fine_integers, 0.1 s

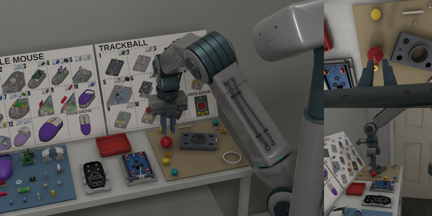R 585 -7 899, -1 0 -100, -33 -95 0, 16. Camera -544 784 1857, 70 -47 -54, -57 -82 -2
58472,-713,89904,-30969,5199,98,1590

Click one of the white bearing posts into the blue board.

60184,-6057,89794,-30976,5213,58,1590
